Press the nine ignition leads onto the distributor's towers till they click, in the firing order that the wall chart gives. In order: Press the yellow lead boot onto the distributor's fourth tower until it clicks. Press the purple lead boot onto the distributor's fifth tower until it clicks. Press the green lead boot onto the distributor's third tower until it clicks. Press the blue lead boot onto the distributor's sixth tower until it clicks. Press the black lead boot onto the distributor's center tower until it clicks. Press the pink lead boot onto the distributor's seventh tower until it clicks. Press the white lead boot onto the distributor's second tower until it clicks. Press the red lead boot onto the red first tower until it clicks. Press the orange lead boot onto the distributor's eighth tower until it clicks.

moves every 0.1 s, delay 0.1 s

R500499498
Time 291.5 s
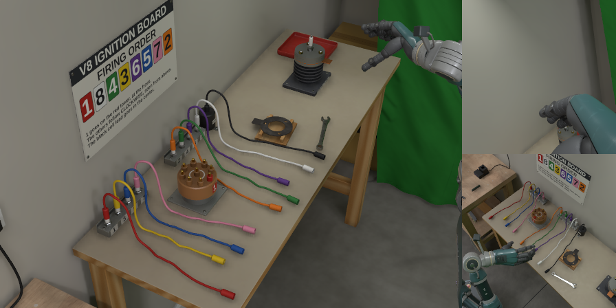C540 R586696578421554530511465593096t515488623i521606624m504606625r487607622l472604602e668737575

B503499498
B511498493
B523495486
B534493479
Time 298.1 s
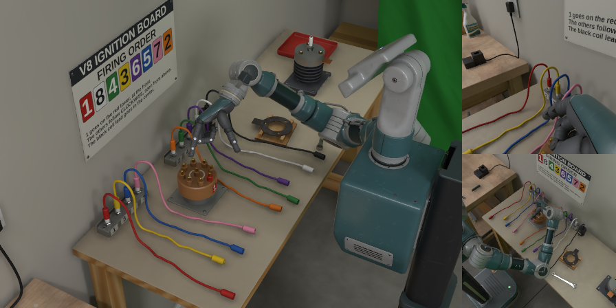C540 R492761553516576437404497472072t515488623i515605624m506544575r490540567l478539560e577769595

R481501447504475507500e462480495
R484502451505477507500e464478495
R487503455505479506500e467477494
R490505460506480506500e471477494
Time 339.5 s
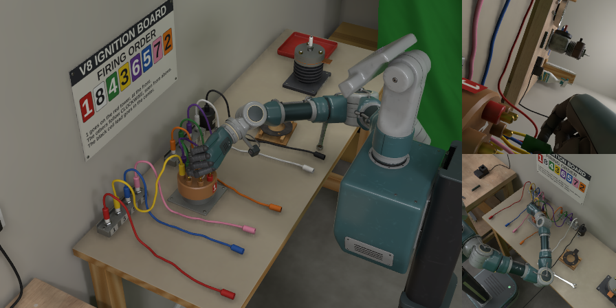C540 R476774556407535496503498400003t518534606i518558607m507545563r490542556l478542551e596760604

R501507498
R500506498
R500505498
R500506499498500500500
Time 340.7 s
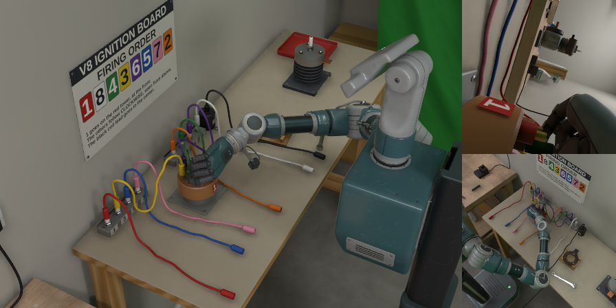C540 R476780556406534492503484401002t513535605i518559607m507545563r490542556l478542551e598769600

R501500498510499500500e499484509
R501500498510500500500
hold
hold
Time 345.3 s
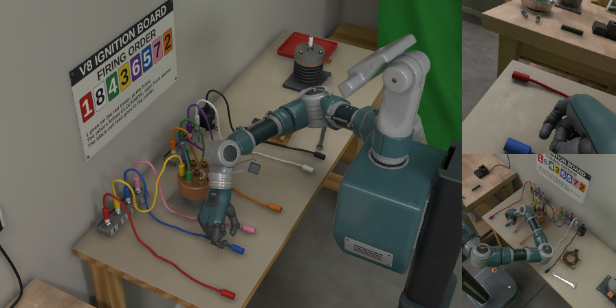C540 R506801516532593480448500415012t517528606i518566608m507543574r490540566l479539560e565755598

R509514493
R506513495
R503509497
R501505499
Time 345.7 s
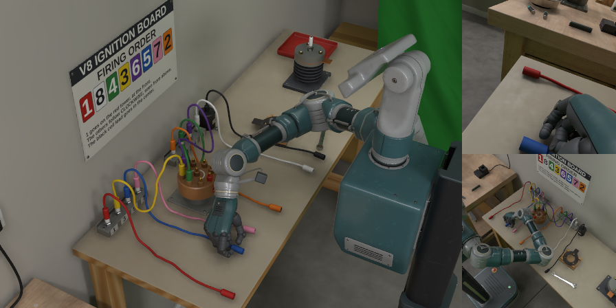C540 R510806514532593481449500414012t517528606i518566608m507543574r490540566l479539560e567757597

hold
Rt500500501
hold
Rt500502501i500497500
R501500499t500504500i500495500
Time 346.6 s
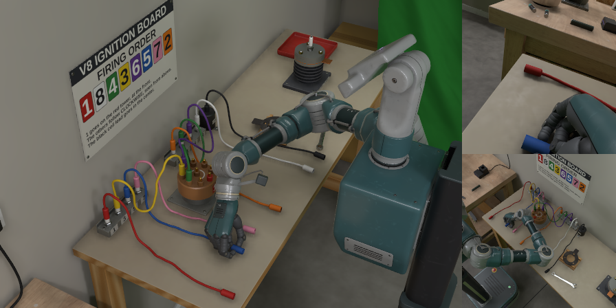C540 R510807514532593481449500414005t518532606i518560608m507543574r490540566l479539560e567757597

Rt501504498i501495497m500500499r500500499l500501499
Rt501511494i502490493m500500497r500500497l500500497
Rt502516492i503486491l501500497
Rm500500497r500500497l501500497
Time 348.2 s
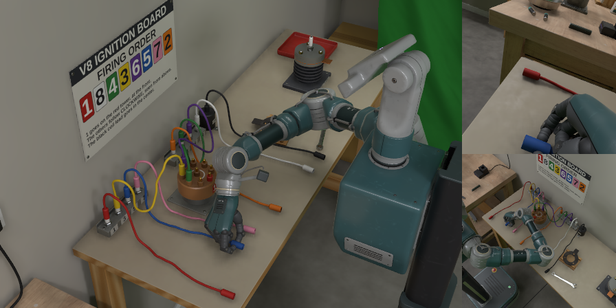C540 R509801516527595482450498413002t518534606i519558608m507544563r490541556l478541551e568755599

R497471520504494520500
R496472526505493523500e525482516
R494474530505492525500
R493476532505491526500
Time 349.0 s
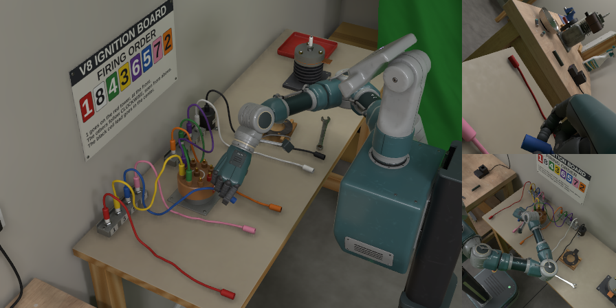C540 R502782541461592495477485404003t518534606i519558608m507545562r490543556l478542551e592746609

R489486535506492526500
R488488535505491526500
R487489535505491526500
R485491535506492526500
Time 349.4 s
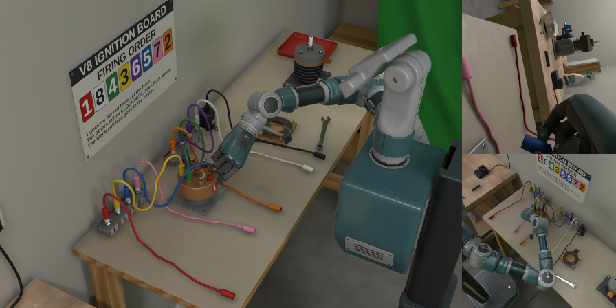C540 R496776556431572494494486401003t518534606i519558608m507545562r490543556l478542551e604747609

R482492534506492526500e511510497
R479493533506492526500
R476495529505493523500
R475499522504494518500
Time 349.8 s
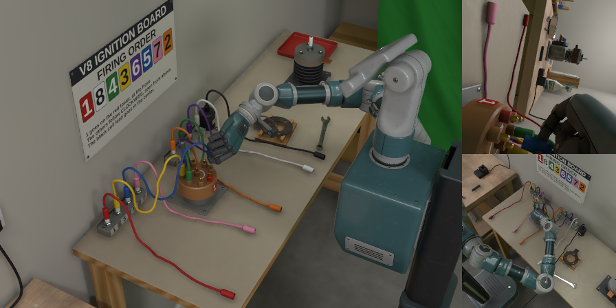C540 R486772571411545490508494401003t518534606i519558608m507545562r490543556l478542551e605753607

R475501513503496511500
R478502505
R487501500
hold
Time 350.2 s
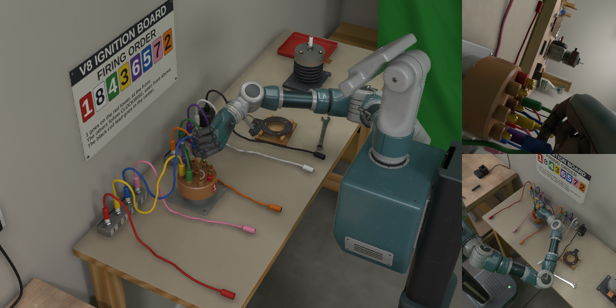C540 R477773574408536487513497401003t518534606i519558608m507545562r490543556l478542551e598758605

hold
hold
hold
hold
R500504498499501500500
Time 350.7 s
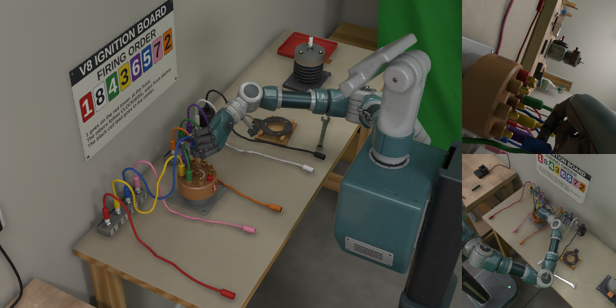C540 R478773574408536488512498401003t518534606i519558608m507545562r490543556l478542551e598758605

R499508498498501500500
R500509498
R500506499
R500505499
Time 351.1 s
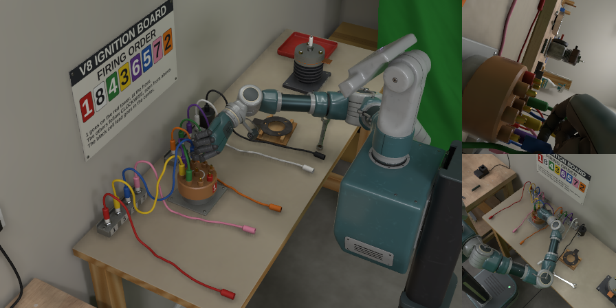C540 R477776574408536488512496401003t518534606i519558608m507545562r490543556l478542551e598760604

R500505498
R501507498498500499500
R501508500495500499500e500504498
R501510500494500499500
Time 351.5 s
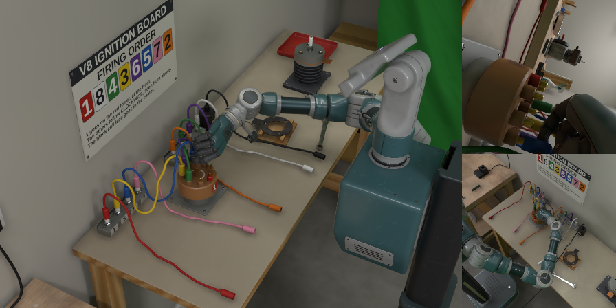C540 R477778574408536487511494401003t517534606i519558608m507545562r490543556l478542551e598762604

R500512499494500499500
R500514499494500499500
R500514499495500498500
R501512499495499498500t506515492
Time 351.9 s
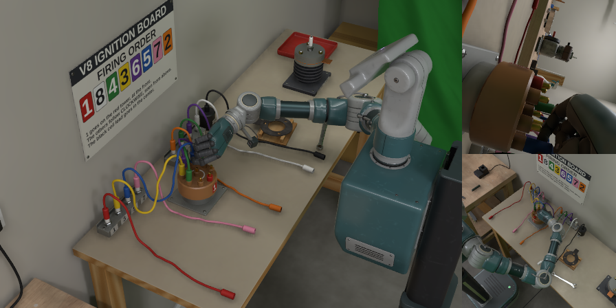C540 R477780574408535484511485402002t515535605i518558607m507545562r490543556l478542551e597764602

R501510499495499498500t505514492e500511494
R501506499502500500500e501508496
R501501498510500501500e503499501
R501500498510500501500
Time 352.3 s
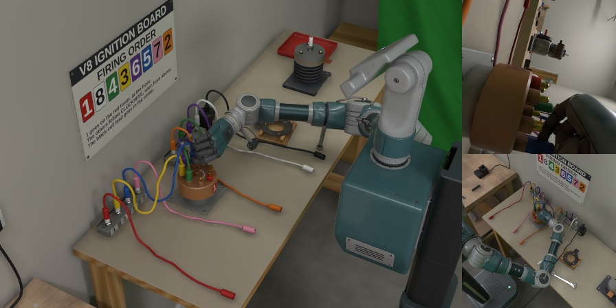C540 R477780574408536483511484402002t514535605i518559608m507545562r490543556l478542551e597765602

hold
hold
hold
R501500499502500500500
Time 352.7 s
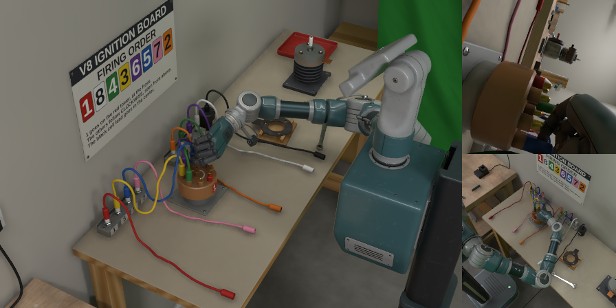C540 R477779574408536486512490401002t516534605i519559607m507545562r490543556l478542551e598764602

R501497499504500500500
hold
hold
hold
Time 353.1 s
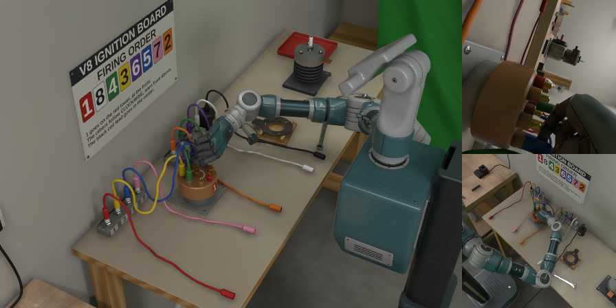C540 R477779574408537487512494401003t517534606i518559608m507545562r490543556l478542551e598764603

Rt500508496i501492496
Rt499500500i500499500
Rt500499500i500501500
R501499498t500498500i500501500
Rt500498500i500501499
Rt500497499i500502499
Rt500495500i499506499m500499504r500499504l500500502
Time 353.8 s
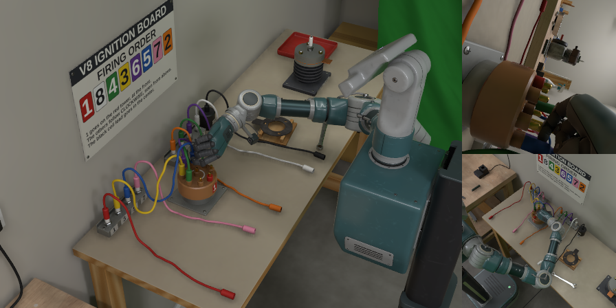C540 R478779574408536487512494401008t517531606i518562608m507545562r490543556l478542551e598763603

Rt500497500i499505500m500498507l500499503
Rm500499508r500498507l501498506
Rm499500506
R501499499m499500505r499501503l500500503
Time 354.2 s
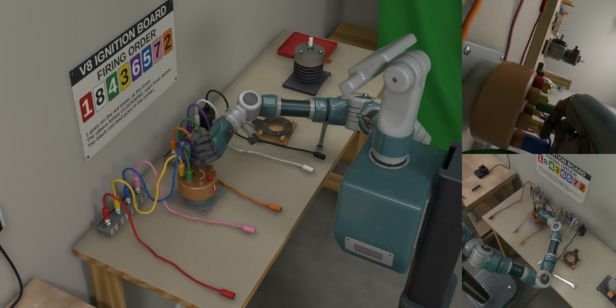C540 R478779574408537487512494401012t517528606i517567608m506543571r490541563l479540557e598763603

R502499499i500499500m500500503r500500502l500500502
R506498500r500500502l500500502
R511496500r500499502
R518494502500500499500
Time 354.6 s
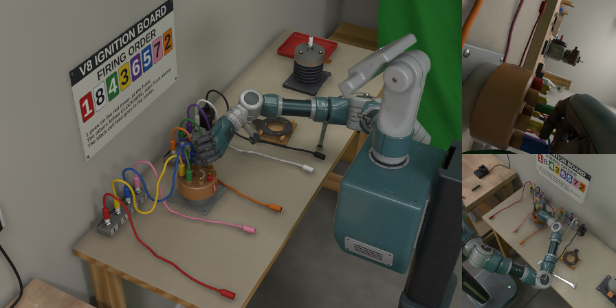C540 R480778574408537487512494401012t517528606i517566608m506543574r490541565l479540559e600763603

R526492505499501497500
R533491509498503491500
R539492512496506483500l500499500
R540494514495508478500
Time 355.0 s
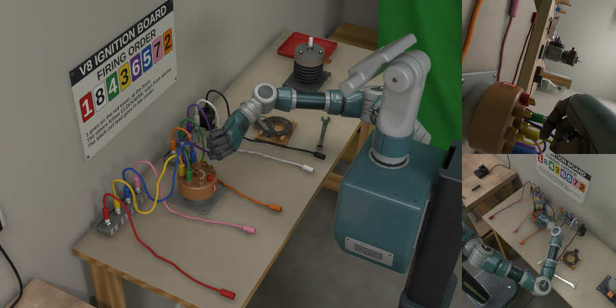C540 R493776578413548490506489401012t517528606i517566608m506543574r490540566l478539559e612755606

R539497514495508475500e527466507
R536499514495508475500e521468505
R535501514494509475500
R535503514494509475500
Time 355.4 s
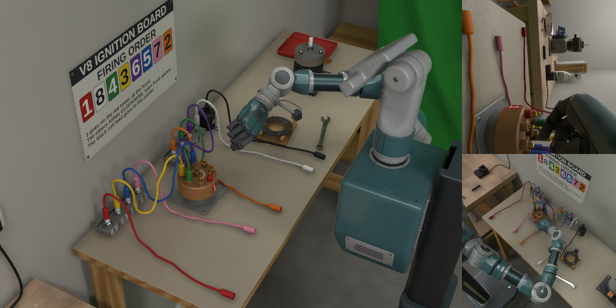C540 R509776585433574494489482402012t517528606i517566608m506543574r490540566l478539559e622742608

R535504514494508474500
R534505515494508474500
R534507515495509474500
R535508516495509475500
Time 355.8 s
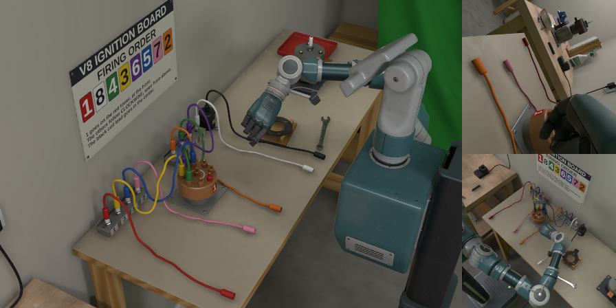C540 R525779591464593493470481406012t517528606i517566608m506543574r490540566l478539559e626736608

R536509516495508475500
R536512516494508475500
R536514517494508475500
R538517518495508476500
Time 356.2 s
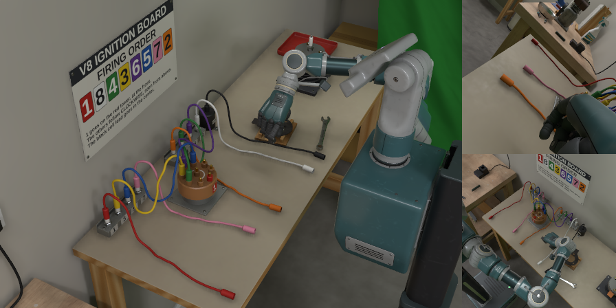C540 R541784598497599487454487412012t517528606i517566608m506543574r490540566l478539559e628734608

R540519519496508476500
R541522518496507478500
R538523517496506482500
R533522514497504487500
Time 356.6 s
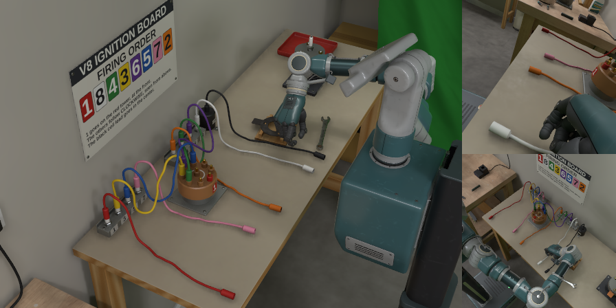C540 R558793606525595479442497418012t517528606i517566608m506543574r490540566l478539559e630734607

R526518511
R517512506
R508505502501500500500
hold
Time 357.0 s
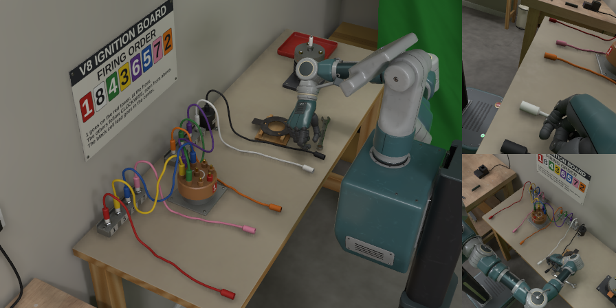C540 R567798610530593478441500419012t517528606i517566608m506543574r490540566l478539559e633733606

hold
hold
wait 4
R504504495
R509509491500499500500
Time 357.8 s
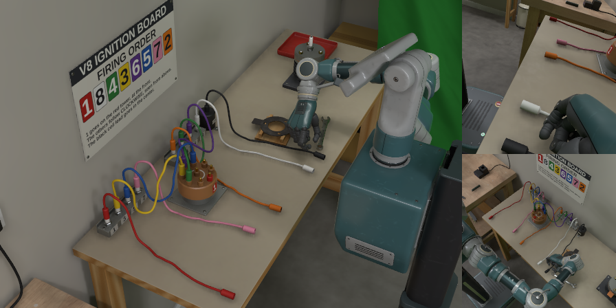C540 R567799609530593478441500419012t517528606i517566608m506543574r490540566l478539559e633733606

R512514490500498500500
R510516491500498500500
R506515493
R503512496
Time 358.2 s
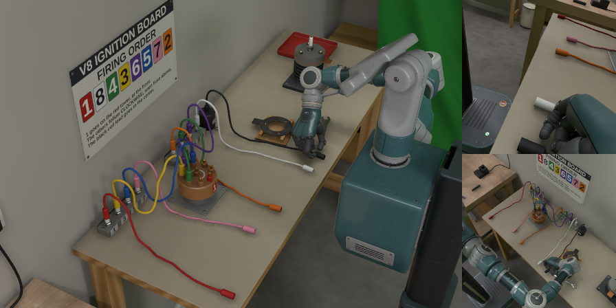C540 R571805606531593478443500418012t517528606i517566608m506543574r490540566l478539559e634732606

hold
hold
R501505498t499499501
Rt499499502
R502505498500500499500
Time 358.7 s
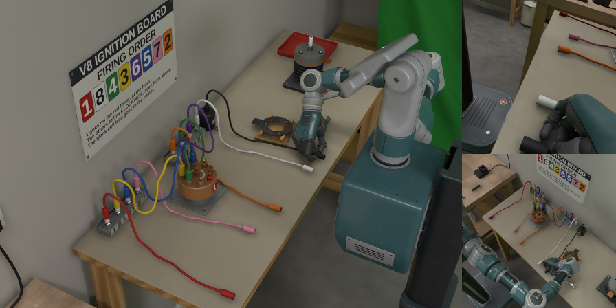C540 R571806606531593479443501418011t518528605i517566608m506543574r490540566l478539559e634732606

R501502498504500496500
R501500497509500494500
R499499496507500496500t498499501
R497498493503500498500
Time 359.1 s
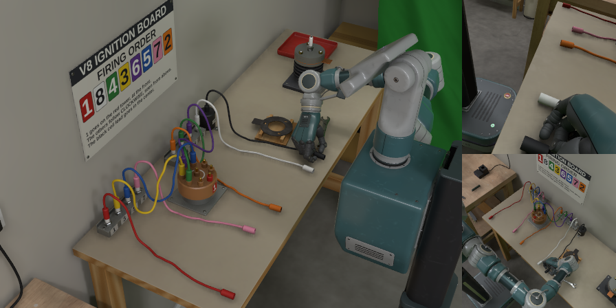C540 R571806606537592487443511418012t517528607i517566608m506543574r490540566l478539559e635732606

R495499492t500500499
R495499492
R495499492
R496499492499500501500
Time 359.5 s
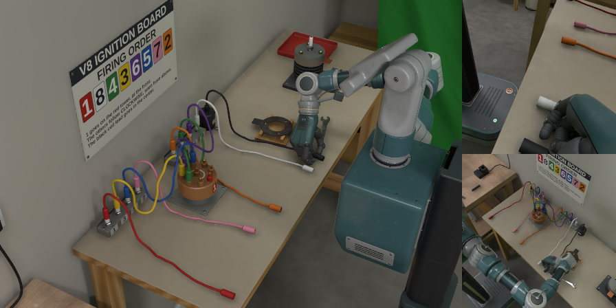C540 R569806603538592488444512418012t517528606i517566608m506543574r490540566l478539559e634732606

R498501495497500502500
R500502498495500504500
R500503499494500505500
R500502499494500505500
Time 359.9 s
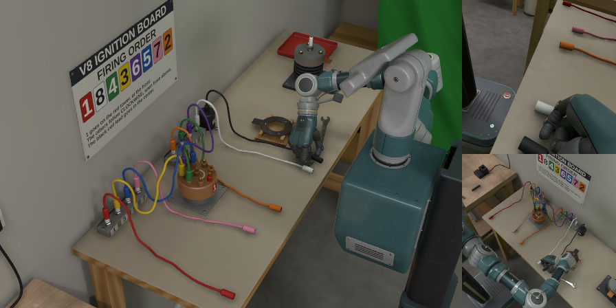C540 R568806602534593483443506418012t517528606i517566608m506543574r490540566l478539559e634733606

R500501499496500503500
hold
Ri500501500
Rt500500501
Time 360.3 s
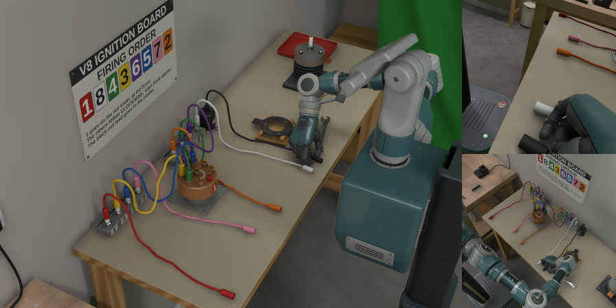C540 R568807602530593479443500418012t517528606i517566607m506543574r490540566l478539559e634733606

Rt500502500i500497500
R501499498t500505500i500495500
R501497498t500505500
Ri501495500
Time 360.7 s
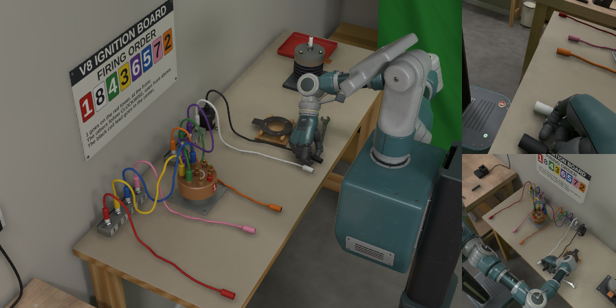C540 R568807602531593479443500418007t517531606i518563608m506543574r490540566l478539559e634733606

Ri501495500
Rt500497500i500499500
Rt501504497i501495497m500500499r500500499l501501499
Rt502512494i502490493m500500497r500500497l501501497
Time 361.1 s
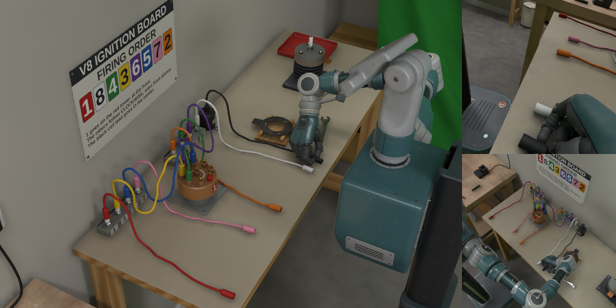C540 R568806602531593479443500418006t517531606i518560608m506543574r490540566l478539559e634733606

Rt502516492i503487492
Rm500500497r500500497l501500497
Rt502515493i500485492m500500497r500500497
Rt503516491m500500497l500500498
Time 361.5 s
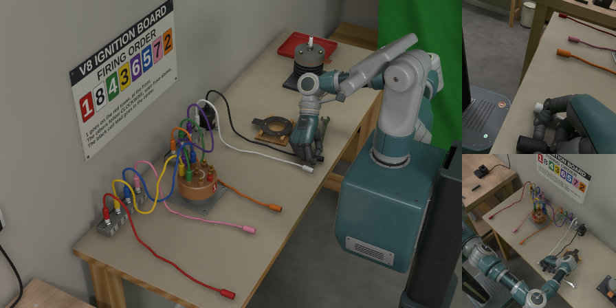C540 R568806602531593479443500418001t516534606i527557607m507543570r490540562l479540556e634733606

Ri497485492m500500497r500500497l500500498
Ri502485491m500500497l500500498
Rt503515492m500500497r500501497l500501498
hold
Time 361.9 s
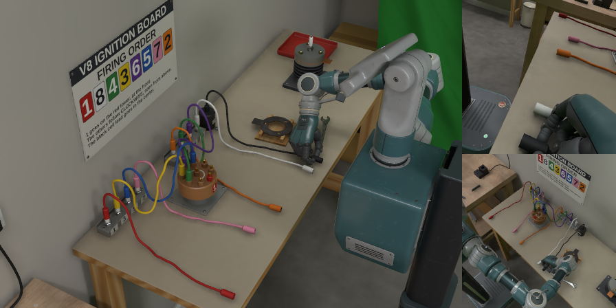C540 R568806602531593479443500418002t517534606i519559608m507544566r490540559l479540553e634733606

Rm500501498r500501498l500501499
R500498499
R499492498
R498485497500499502500m500501499r500501499l500501499
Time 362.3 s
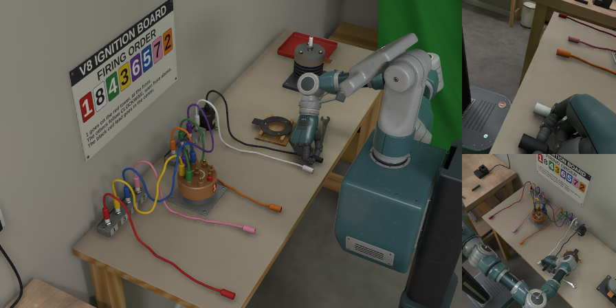C540 R568805602531593479443500418002t518534606i519559608m507545564r490541557l478541552e634732606

R493478494502498508500
R487474490504496514500
R479472485506495519500
R472472482507494522500
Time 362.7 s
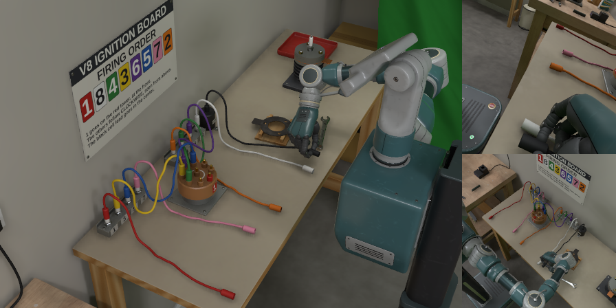C540 R562796599515598485448495415003t518534606i519559608m507545563r490542556l478542551e638727605

R468474480507494523500
R466477480507494524500
R465480479507494524500
R464482479507494524500
